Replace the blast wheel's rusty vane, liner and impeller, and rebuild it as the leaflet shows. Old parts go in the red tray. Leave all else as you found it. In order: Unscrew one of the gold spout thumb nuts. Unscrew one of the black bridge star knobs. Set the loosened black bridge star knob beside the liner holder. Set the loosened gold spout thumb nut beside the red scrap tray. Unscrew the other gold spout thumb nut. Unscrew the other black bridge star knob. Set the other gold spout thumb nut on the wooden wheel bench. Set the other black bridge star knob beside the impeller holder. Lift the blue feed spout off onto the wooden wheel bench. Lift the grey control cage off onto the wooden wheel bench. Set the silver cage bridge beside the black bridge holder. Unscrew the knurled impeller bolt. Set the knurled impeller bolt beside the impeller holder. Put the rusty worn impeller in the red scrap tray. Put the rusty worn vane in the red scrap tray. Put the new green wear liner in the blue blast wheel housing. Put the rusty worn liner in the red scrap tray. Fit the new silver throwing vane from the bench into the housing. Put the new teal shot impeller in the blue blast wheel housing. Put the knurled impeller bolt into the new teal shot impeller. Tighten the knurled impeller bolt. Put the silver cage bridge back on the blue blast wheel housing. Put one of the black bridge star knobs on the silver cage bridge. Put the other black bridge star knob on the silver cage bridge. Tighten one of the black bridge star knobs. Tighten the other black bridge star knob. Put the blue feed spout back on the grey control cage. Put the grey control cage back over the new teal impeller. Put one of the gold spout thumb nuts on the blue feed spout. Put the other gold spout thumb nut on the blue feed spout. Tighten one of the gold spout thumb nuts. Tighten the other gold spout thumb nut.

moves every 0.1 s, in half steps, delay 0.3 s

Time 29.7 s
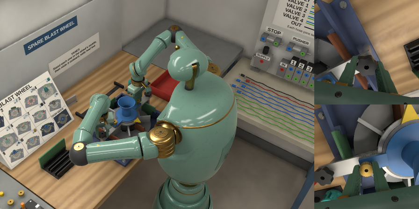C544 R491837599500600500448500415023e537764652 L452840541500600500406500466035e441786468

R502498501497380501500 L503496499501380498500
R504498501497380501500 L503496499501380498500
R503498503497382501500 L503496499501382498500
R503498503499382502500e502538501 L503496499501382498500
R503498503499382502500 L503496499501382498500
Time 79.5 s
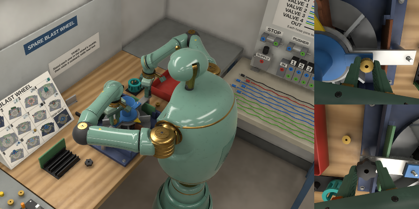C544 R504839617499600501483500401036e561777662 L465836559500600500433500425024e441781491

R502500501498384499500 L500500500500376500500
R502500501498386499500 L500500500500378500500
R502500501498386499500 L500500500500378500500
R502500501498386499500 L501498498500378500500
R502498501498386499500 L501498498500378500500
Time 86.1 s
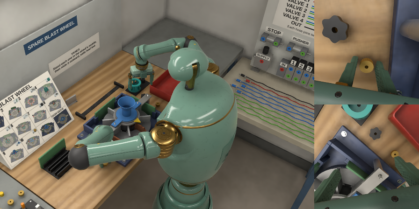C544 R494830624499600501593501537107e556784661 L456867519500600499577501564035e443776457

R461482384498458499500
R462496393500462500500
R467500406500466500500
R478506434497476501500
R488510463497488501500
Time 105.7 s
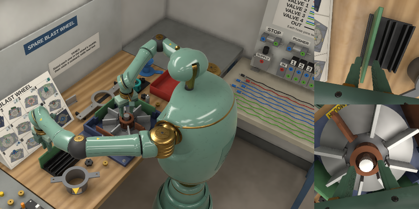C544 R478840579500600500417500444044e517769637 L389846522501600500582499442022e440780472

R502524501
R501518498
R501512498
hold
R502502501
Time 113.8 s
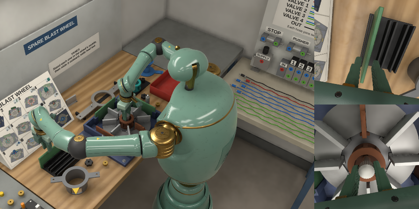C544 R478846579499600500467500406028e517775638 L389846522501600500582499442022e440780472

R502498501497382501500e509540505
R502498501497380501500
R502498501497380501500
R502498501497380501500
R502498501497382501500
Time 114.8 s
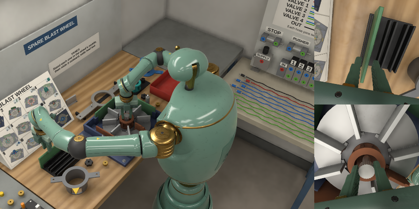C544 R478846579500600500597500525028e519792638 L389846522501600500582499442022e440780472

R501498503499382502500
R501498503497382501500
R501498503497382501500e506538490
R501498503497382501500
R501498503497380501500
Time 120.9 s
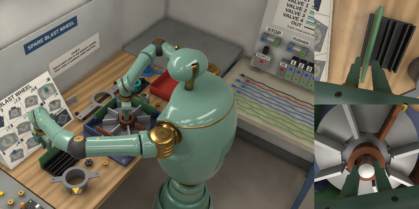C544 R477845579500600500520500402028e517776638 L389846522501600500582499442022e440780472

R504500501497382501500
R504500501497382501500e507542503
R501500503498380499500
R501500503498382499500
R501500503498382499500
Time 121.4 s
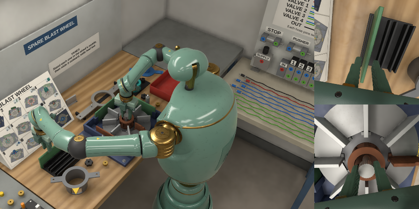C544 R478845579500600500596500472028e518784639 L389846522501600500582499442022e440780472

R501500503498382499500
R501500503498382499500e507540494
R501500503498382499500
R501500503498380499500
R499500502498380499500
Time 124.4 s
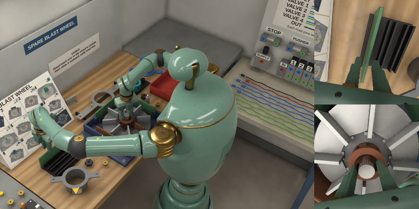C544 R478845579500600499593501537039e520793639 L389846522501600500582499442022e440780472

R500498500500624500500
R500500500500624500500
R502500501499622497500
R503498499499622497500
R500498500501622498500e495470496
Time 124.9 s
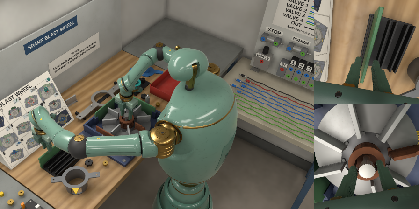C544 R478845579499600499574500433039e519783639 L389846522501600500582499442022e440780472

R500498500501622498500
R500498500498622499500
R500498500500622500500
R503498499501614498500
R503498499501574498500
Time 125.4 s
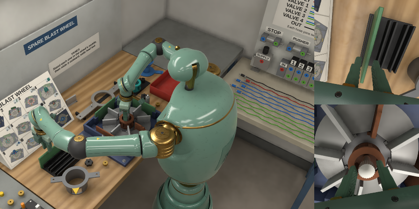C544 R477845579499600500472499404039e517774638 L389846522501600500582499442022e440780472

hold
hold
hold
R500500500500492500461
R499500502500480500500
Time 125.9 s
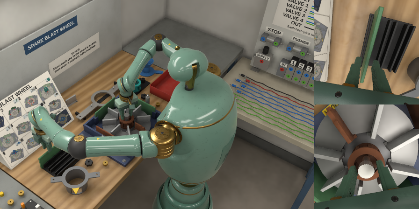C544 R478845579499600500419500442039e516767636 L389846522501600500582499442022e440780472

R501500503499442502500
R499500502499404502500
R500500500499384502500e508540514
R500500500499382502500
R502500501499380502500
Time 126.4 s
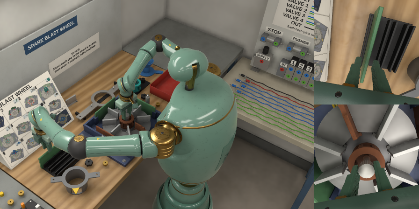C544 R478845579499600500439500421028e517768636 L389846522501600500582499442022e440780472

R502500501499382502500
R501500503497382501500
R501500503497382501500e508542507
R501500503497382501500
R501500503497380501500
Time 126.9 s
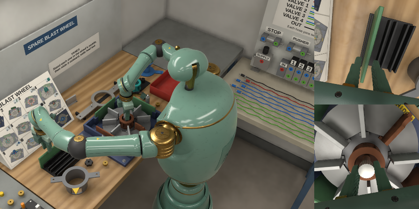C544 R478845579500600500541500409028e518777638 L389846522501600500582499442022e440780472

R501500503497380501500
R501500503499382502500
R501500503499382502500
R500500504499382502500e508540497
R500500504499382502500
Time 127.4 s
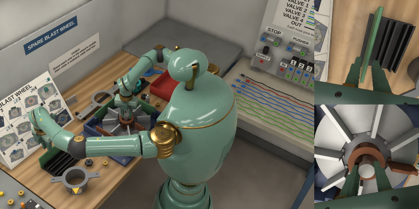C544 R478845579500600499600500493028e519787639 L389846522501600500582499442022e440780472

R500500504497382501500
R500500504497382501500
R500500504499382502500e507540494
R499500504499380504500
R499500502497380503500
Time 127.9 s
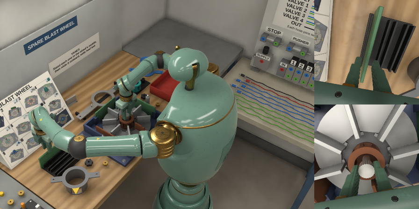C544 R478845579501600500554499584028e520795638 L389846522501600500582499442022e440780472

R499500502497380503500
R499500502497382501500e509542486
R499500502497382501500
R499500502497390501500
R501500503497430501500
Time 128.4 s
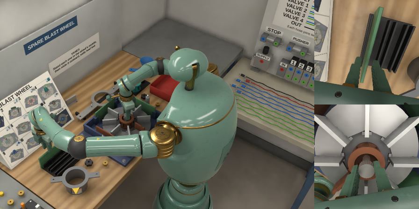C544 R478845579501600501450499587028e521804635 L389846522501600500582499442022e440780472

R501500503497472501500
hold
hold
R502500501500500500500
hold
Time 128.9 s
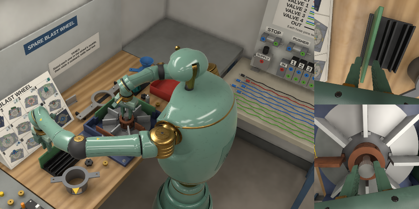C544 R478845579500600501408500540028e522810632 L389846522501600500582499442022e440780472

hold
hold
R502500501500500500500
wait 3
R502500501500508500511
R502500501500540500500
R500502500500574500500
R500500500500600500500e495472513
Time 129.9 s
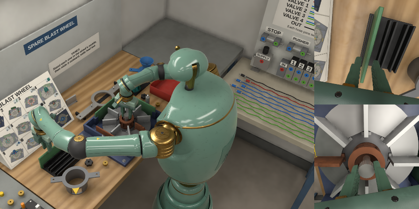C544 R478845579500600501408500539028e522811632 L389846522501600500582499442022e440780472

R500498500501614498500
R501498498499622497500
R501498498500624500500e498466512
R502498501500624500500
R503498499500622500500
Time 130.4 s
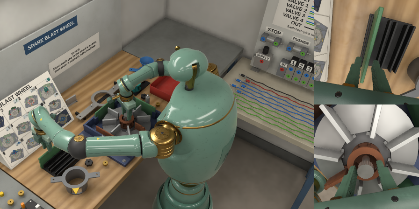C544 R478845580501600501453500588039e521805635 L389846522501600500582499442022e440780472

R501498498501622498500
R500498500501622498500e495468507
R500498500501624498500
R500498500500622500500
R500498500500622500500
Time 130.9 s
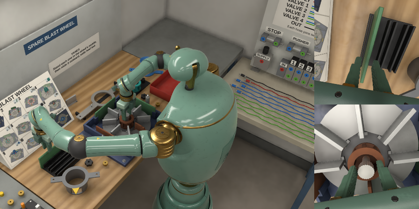C544 R478845579501600500559500581039e520795638 L389846522501600500582499442022e440780472

R503500499501622498500e497470503
R501498498501622498500
R500498500501622498500
R500498500500622500500
R502500501500622500500e498470499
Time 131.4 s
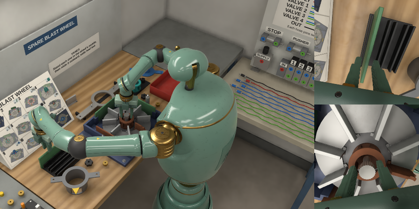C544 R478845579500600499598500482039e519786639 L389846522501600500582499442022e440780472

R502498501500624500500
R500498500499622497500
R501498498499622497500
R501498498501622498500
R502498501500624500500e495468490
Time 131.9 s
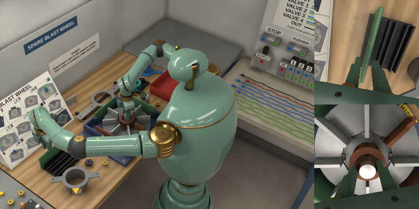C544 R478845579499600500527500404039e518777639 L389846522501600500582499442022e440780472

R502498501500614500500
R502500501500574500500
hold
R500498500500504500500
hold
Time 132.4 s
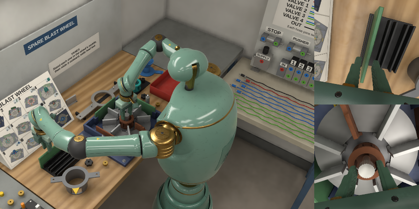C544 R478845579499600500427499432039e517767636 L389846522501600500582499442022e440780472

R500498500500498500461
R503500499500492500500
R503498499500480500500
R503498499500442500500
R503498499500402500500
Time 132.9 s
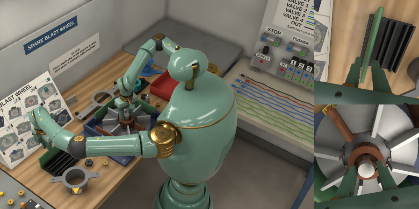C544 R477845579499600500419500442030e516766636 L389846522501600500582499442022e440780472

R503498499500380500500
R503498499500376500500
R504498500499376502500
R504498501499376502500e507542509
R504498501497378501500
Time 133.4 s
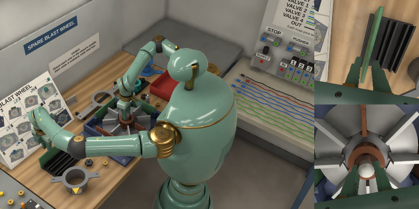C544 R477845579499600500468500405028e517771637 L389846522501600500582499442022e440780472

R504498501498378499500
R503498503498376499500
R503498503498378499500
R503498503498378499500
R502498505498378499500e508540501
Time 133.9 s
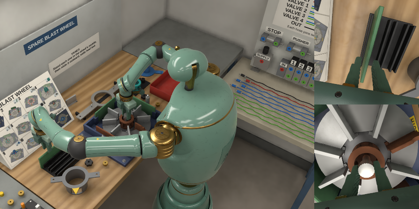C544 R477845579499600500571500430028e518781639 L389846522501600500582499442022e440780472

R502496505498376499500
R500496504498378499500
R500496504499378502500
R500496506499376502500e507538494
R499496504497378501500
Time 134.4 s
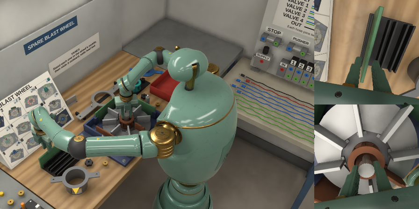C544 R478845579501600499594500533028e519790638 L389846522501600500582499442022e440780472

R499494504497378501500
R499494504497376501500
R497494503497376501500e506540490
R497492501497378501500
R497492501497378501500
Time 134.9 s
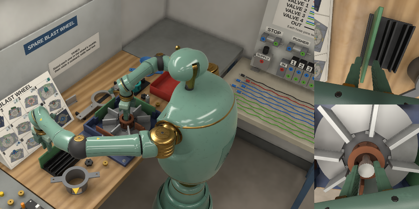C544 R478845579502600501512499599028e520799636 L389846522501600500582499442022e440780472

R500496500499378502500e506540483
R501496498497386501500
R501498498497426501500
hold
R501498498500496500500
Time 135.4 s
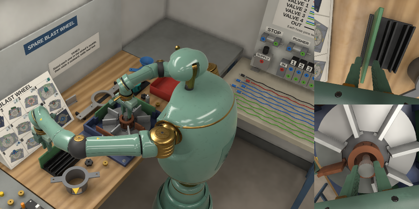C544 R478844580501600501416500554028e521808633 L389846522501600500582499442022e440780472

hold
hold
R503486499
R503470499
R503440499
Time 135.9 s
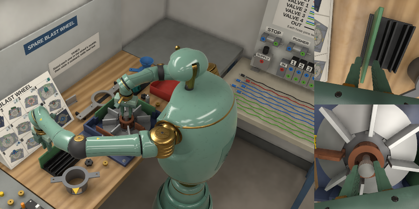C544 R478844580501600501403500524028e522811631 L389846522501600500582499442022e440780472

R502420501e479412522
R503422514500508500500
R507442533500518500500
R515470566500534500500
R521488596500550500500
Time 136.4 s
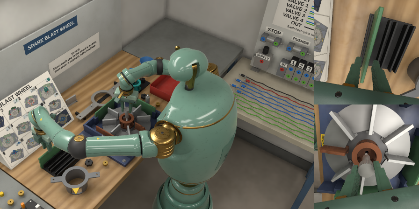C544 R478833579500600501403500524028e519800634 L389846522501600500582499442022e440780472

R524496612500560500500
R525498619500564500500
R525498621500564500500
R525498619500564500500
R525498619500564500500
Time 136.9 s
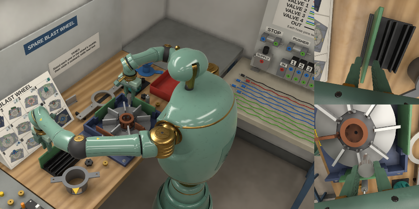C544 R482825598500600500417500556028e530790648 L389846522501600500582499442022e440780472

R525498621500562500500e573494528
R525498621502562501500e567496521
R525500621503564499500
R525506619502564501500
R525516619502564501500
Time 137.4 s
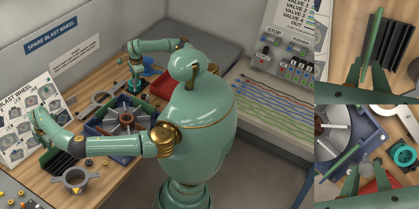C544 R488825630500600499462501592028e552788660 L389846522501600500582499442022e440780472

R523540618502564501500
R521560613502560501500
R520564593502548501500
R515554568502534501500
R508534535502520501500
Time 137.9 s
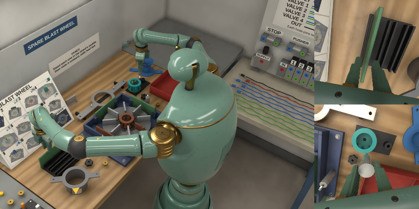C544 R495829662500600500519500598028e566788663 L389846522501600500582499442022e440780472

R500516511
hold
R499500497
hold
hold
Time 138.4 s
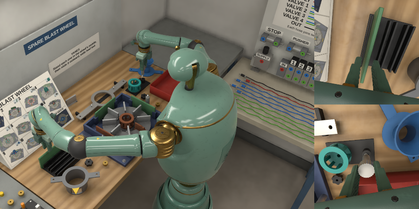C544 R498841677500600501546500589028e569792662 L389846522501600500582499442022e440780472

R505502498
R508506495499500497500
R508510497
R503512499
R500524500
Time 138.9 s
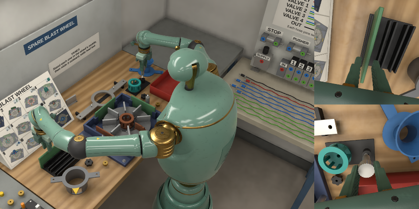C544 R498842677500600501545500589028e569792662 L389846522501600500582499442022e440780472

R501534498
R503530499
R503516499
R500506500
hold
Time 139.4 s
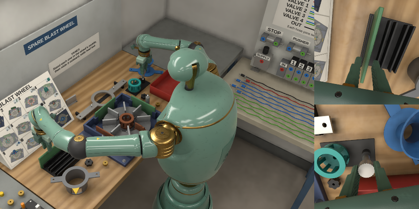C544 R499849677501600500545500589028e569795662 L389846522501600500582499442022e440780472

hold
hold
R501500498500500500511
R501496498
R500482500
R500468500
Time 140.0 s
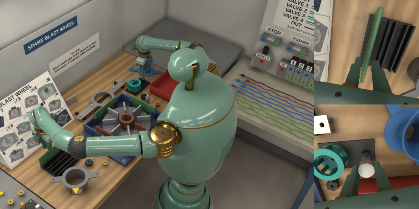C544 R499850677501600500545499589028e569796661 L389846522501600500582499442022e440780472

R501456498
R500452494500500500540
R495466473500498500540
R491486445500496500520
R484498413500494500500
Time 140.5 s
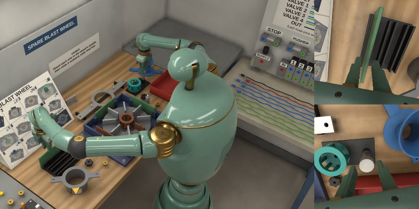C544 R499845676501600500545499589039e569793662 L389846522501600500582499442022e440780472

R478500389500492500500
R475500379500490500500
R474500377500490500500
R474498377498490499500
R475498375498490499500
